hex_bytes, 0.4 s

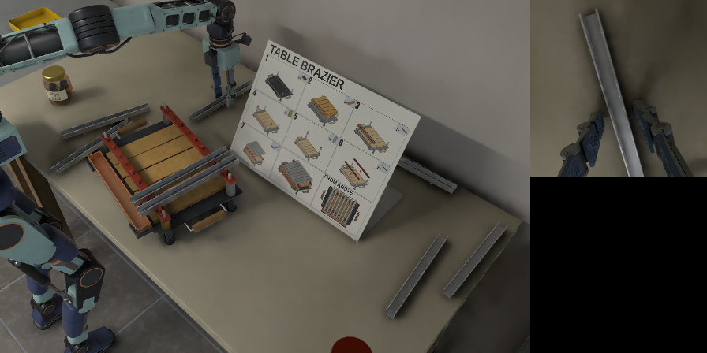R -119 933 1231, -1 100 0, 72 0 -70, 45. Base. Camera 963, 0 72 69, 100 -1 0

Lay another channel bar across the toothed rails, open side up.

7FE8038048017FE7EEEDB800800800
